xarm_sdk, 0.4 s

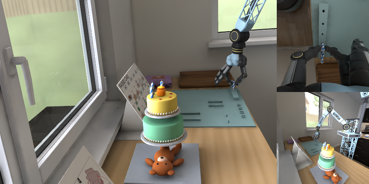R 637 -278 860, 9 3 -100, 93 35 9, 7, tips 0 -17 175, 30 103 173, 0 13 178, -30 103 173. Camera 235 1447 1398, 51 -81 -31, -86 -51 -9
arm.set_servo_cartesian([636.5, -277.7, 860.4, 174.7, 0.4, 110.7])
arm.set_gripper_position(38)
arm.move_thumb(0.0, -16.8, 175.3)
arm.move_index(30.3, 103.0, 173.4)
arm.move_middle(0.0, 13.3, 177.9)
arm.move_ring(-30.3, 102.6, 172.6)

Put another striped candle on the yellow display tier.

arm.set_servo_cartesian([638.5, -233.1, 901.2, 174.7, 0.3, 111.5])
arm.set_gripper_position(0)
arm.move_thumb(0.0, -10.7, 172.9)
arm.move_index(30.3, 107.9, 170.0)
arm.move_middle(0.0, 2.4, 173.5)
arm.move_ring(-30.3, 97.5, 175.6)
